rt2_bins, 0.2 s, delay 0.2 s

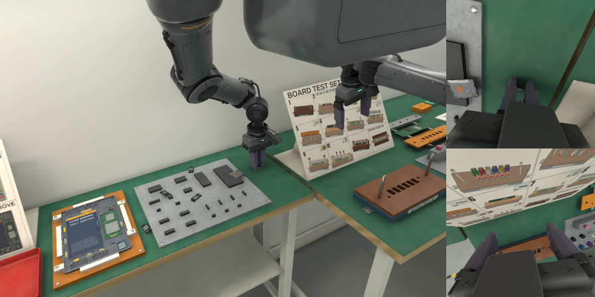R 238 -351 175, 1 -20 -98, -4 -98 20, 94. L 392 -88 7, 0 0 -100, 2 -100 0, 18. Base. Camera -362 405 587, 78 -38 -49, -46 -89 -6

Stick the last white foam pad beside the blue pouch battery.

0 128 128 128 128 128 128 0 128 128 130 128 128 128 233 128 128 128
